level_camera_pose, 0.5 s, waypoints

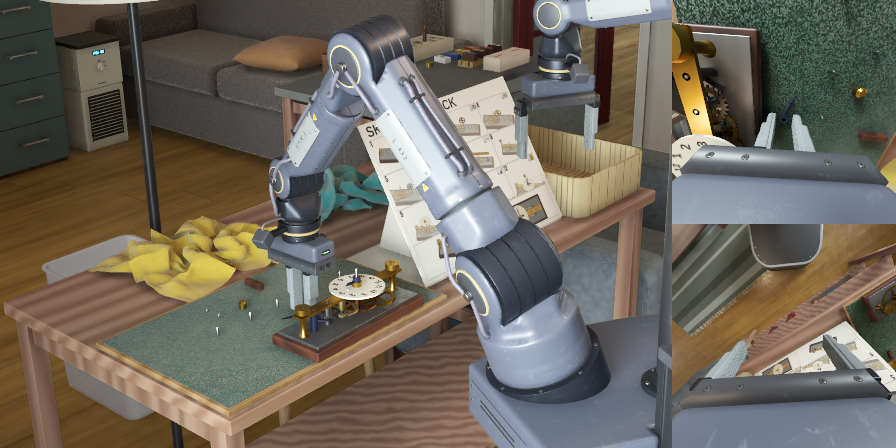R 341 584 1760, 0 100 0, -96 0 -28, 110. L -82 802 1649, 0 100 -1, -72 0 70, 23. Base. Camera 1632, -1 37 93, 100 4 0
R585646690500600500404500472110 L479701662500600499428500570023 B500500500

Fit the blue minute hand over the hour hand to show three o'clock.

L479702662500600499428501570000
